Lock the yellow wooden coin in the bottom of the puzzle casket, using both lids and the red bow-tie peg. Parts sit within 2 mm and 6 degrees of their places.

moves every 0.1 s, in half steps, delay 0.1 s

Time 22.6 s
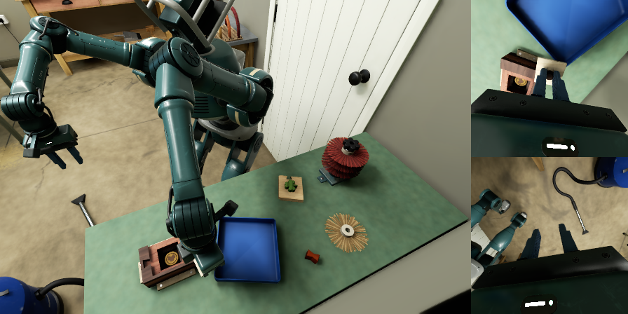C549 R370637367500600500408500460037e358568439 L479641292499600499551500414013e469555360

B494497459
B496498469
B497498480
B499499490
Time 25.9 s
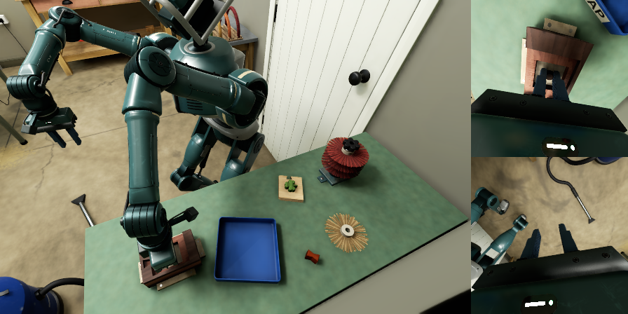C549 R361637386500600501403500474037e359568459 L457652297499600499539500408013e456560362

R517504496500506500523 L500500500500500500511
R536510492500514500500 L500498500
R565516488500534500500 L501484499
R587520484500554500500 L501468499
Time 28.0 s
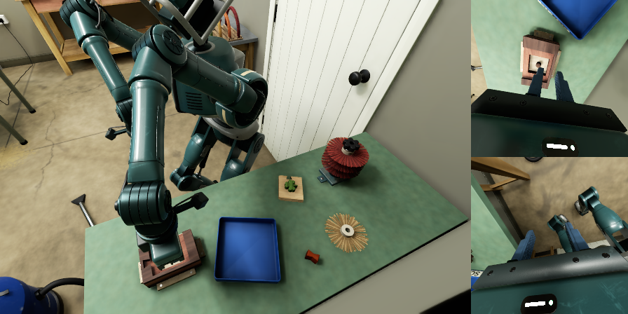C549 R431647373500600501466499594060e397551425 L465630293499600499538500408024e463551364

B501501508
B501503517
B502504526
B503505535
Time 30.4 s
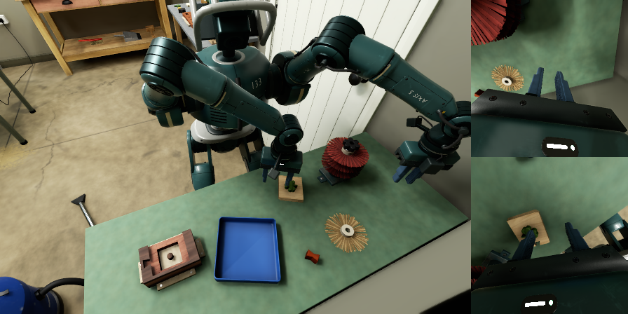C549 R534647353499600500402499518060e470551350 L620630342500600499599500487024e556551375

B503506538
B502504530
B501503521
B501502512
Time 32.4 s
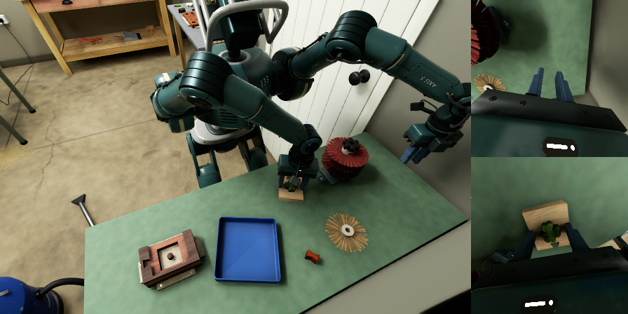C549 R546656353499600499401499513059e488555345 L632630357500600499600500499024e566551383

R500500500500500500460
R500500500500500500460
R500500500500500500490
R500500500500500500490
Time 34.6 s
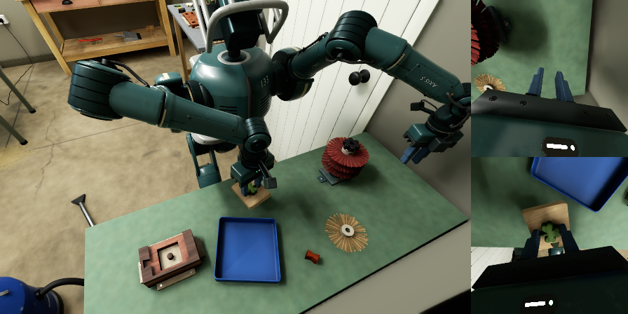C549 R506640339500600500427500431039e434555335 L632630357500600499600500499024e566551383

R397490461499436502500e376560505
R396492458499436502500e376576511
R396492458499436502500e383580522
R395494460502436501500e392586531
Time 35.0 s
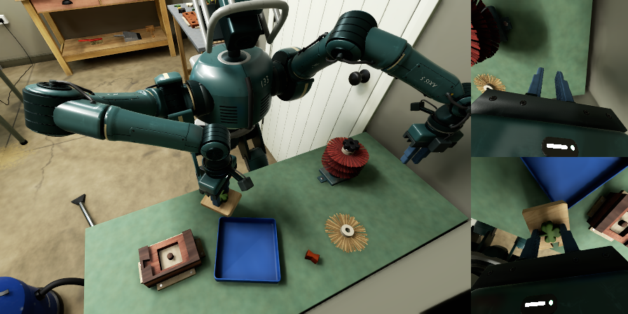C549 R487638332500600500460500408039e414565336 L633630357500600499600500499024e566551383

R395496460501436503500e402588539
R393500460499436502500e418580548
R397506461499438502500
R407516464500444500500
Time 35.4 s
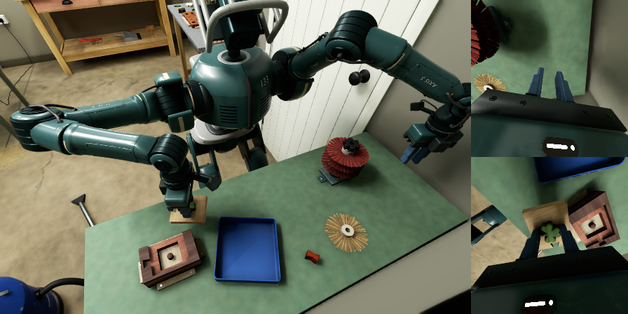C549 R466637324500600500505500400039e394583344 L632630357500600499600500499024e566551383

R420526469499454502500
R448528478499472502500
R474524489501488503500
R491514495
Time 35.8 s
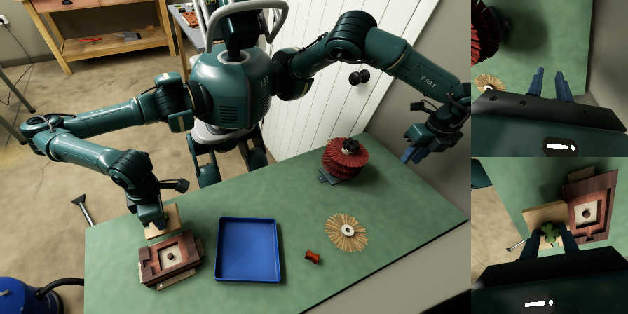C549 R450642318501600500537500407039e384596353 L632630357500600499600500499024e566551383

R497508497500500500500
hold
R500500500
hold
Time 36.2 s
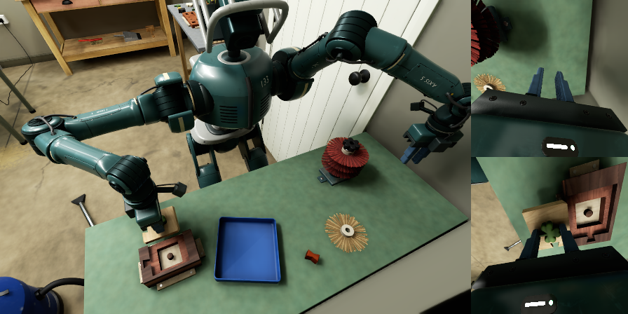C549 R449644317500600500538500407039e384597354 L632630357500600499600500499024e566551383

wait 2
R503500499
R505504497
R508506496
R508508496500498500500
R508508496
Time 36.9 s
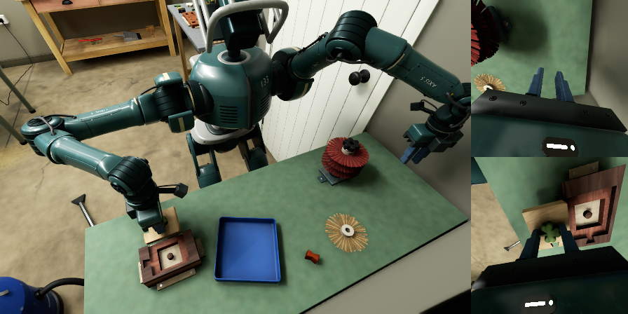C549 R450644317500600500538500407039e385596353 L632630357500600499600500499024e566551383

R505508497
R504506495
R504504493
R505502491
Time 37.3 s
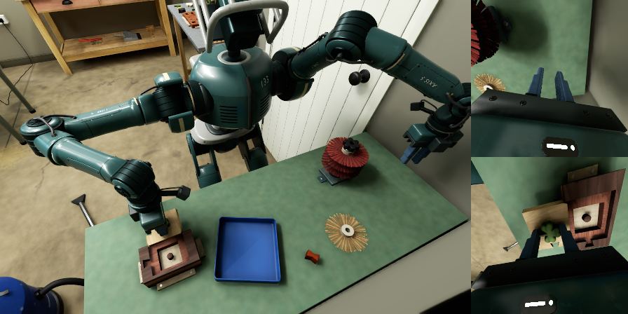C549 R451646316500600500539500408039e385595352 L632630357500600499600500499024e566551383

R506500489498500499500
hold
R501498496
hold
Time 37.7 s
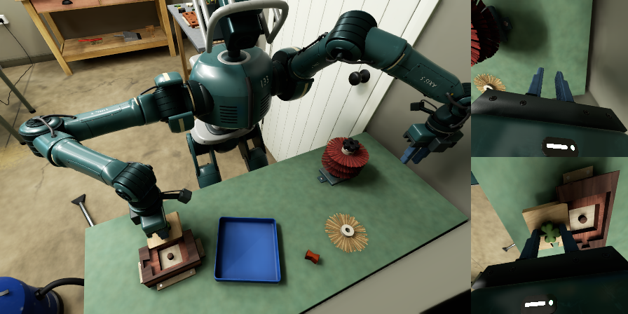C549 R452646314500600500538500408039e386594350 L632630357500600499600500499024e566551383

hold
R505500491
R510500482
R513500475
R513498473
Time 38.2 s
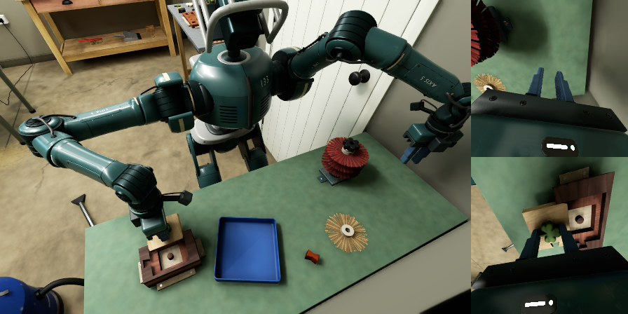C549 R452646312500600500538500408039e387593349 L632630357500600499600500499024e566551383

R513498473
R513498473
R513500473
R513500473
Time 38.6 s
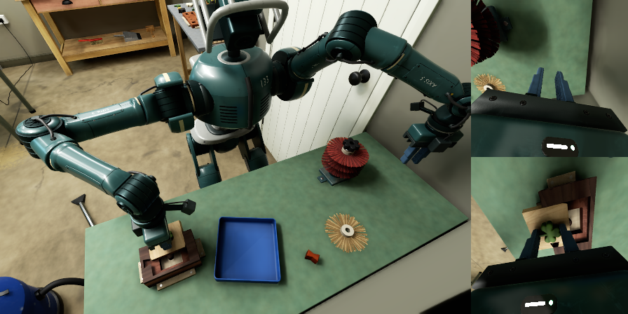C549 R455646307500600500538500408039e391590345 L632630357500600499600500499024e566551383

R513498473
R511498472
R510498478
R506498487
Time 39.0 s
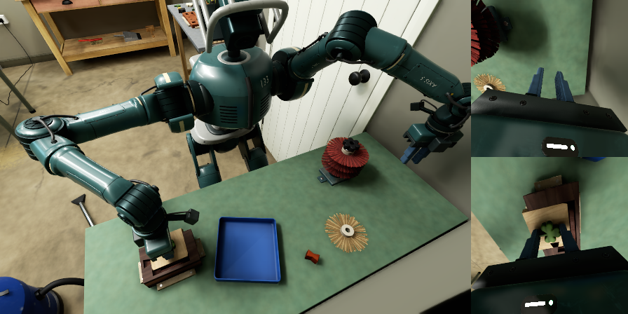C549 R457646301500600500538500408039e395587342 L632630357500600499600500499024e566551383

R504500493
R504500493
hold
hold
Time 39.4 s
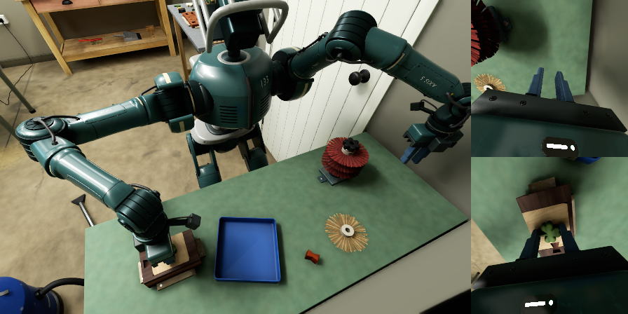C549 R458646299500600500538500408039e396587340 L632630357500600499600500499024e566551383

hold
R501498498498500499514
hold
hold
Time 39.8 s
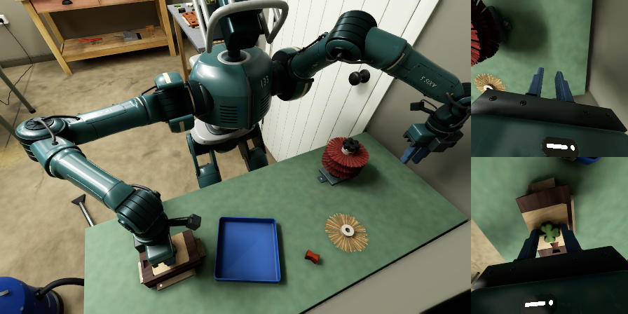C549 R458646298500600500538500408049e396587340 L633630357500600499600500499024e566551383

hold
R500492500
R500478500
R511462499500504500484
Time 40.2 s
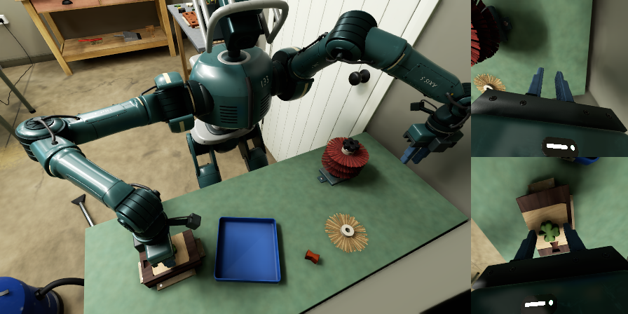C549 R458645298500600500538500408053e396587340 L632630357500600499600500499024e566551383

R528448499501508498500
R555448500498516499500
R583462498496524499500
R601482500496530499500e572456461
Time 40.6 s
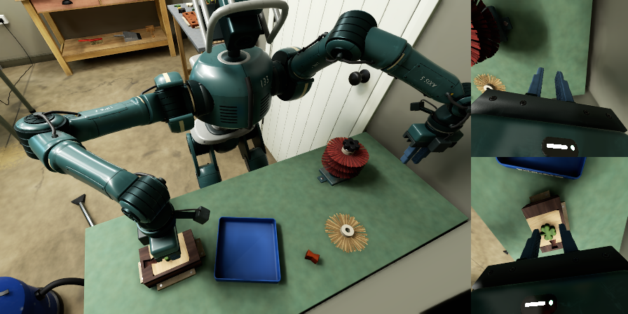C549 R466635298500600498531498405037e400582338 L632630357500600499600500499024e566551383

R608496500497532497500e580458462
R608504500495530496500
R608512500495530496500
R609514501495530496500
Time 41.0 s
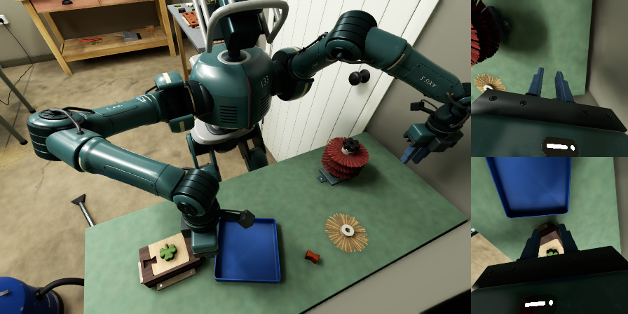C549 R488635298501600495509495401037e416574330 L632630357500600499600500499024e566551383

R608512500495530496500
R607512502495530496500e595484481
R607514502496532494500e597488486
R608516500496532494500e598496491
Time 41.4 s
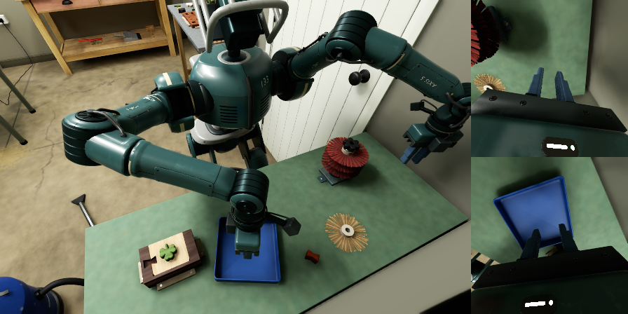C549 R510637298502600491487492401037e436571324 L632630357500600499600500499024e566551383

R606516500496530494500e599504495
R605518502496530494500e601508500
R605520502496530494500e602514505
R599524502497528495500e596520509
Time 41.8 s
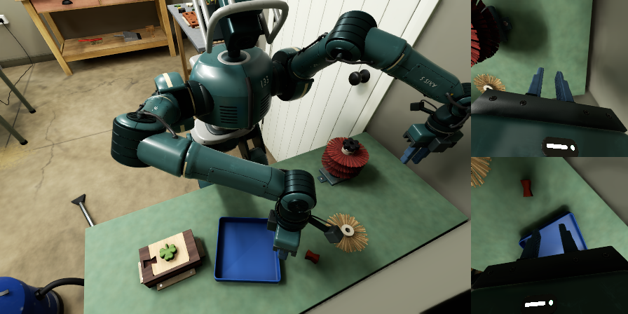C549 R532641298503599488465490407037e457571323 L632630357500600499600500499024e566551383

R590528501497522495500
R567528502497516497500
R540524501
R518516498499502497500
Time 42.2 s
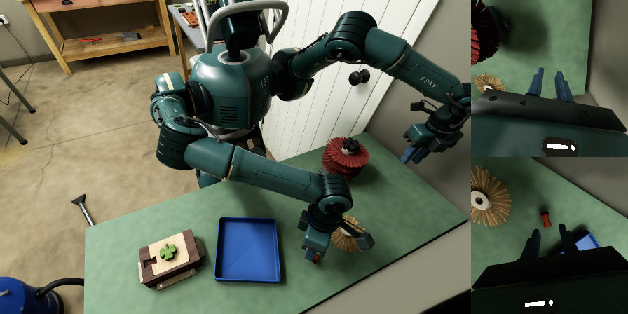C549 R549647298503599486451489413037e477577326 L633630357500600499600500499024e566551383

R507510498
hold
hold
hold
hold
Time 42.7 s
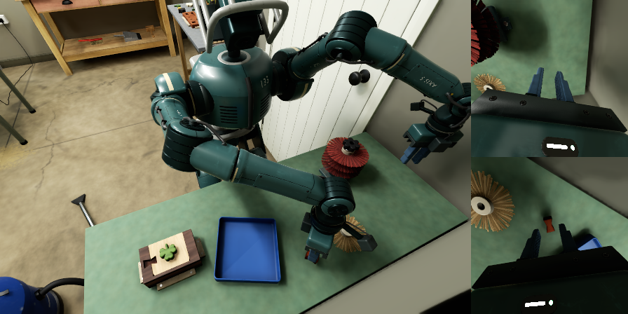C549 R550648298504599486451489413037e478578326 L632630357500600499600500499024e566551383

hold
R500510500
R503520499499500502500
R503528497
R503530497
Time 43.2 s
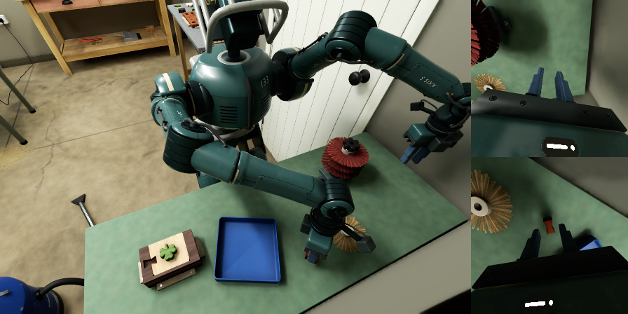C549 R550651298503599485451489413037e478579325 L632630357500600499600500499024e566551383

R501528496
R501520496
R501512498
hold
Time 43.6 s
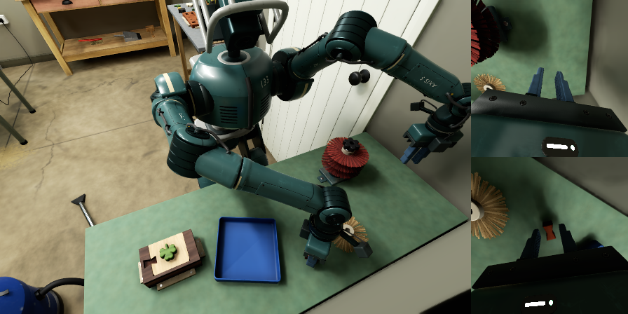C549 R551656297503599485451489413037e479582325 L632630357500600499600500499024e566551383

hold
R500498500500498500462
hold
R500498500500500500500
R500500500
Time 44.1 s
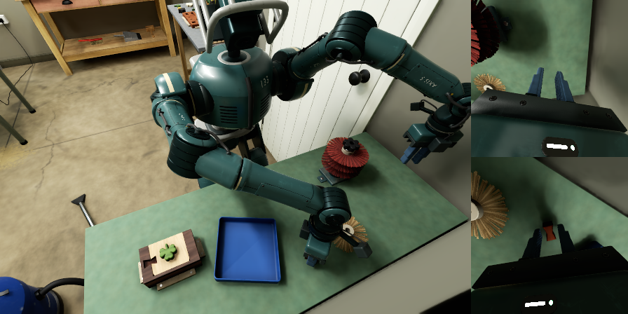C549 R551656297503599485452489413028e479582325 L632630357500600499600500499024e566551383

hold
hold
hold
hold
R500494500
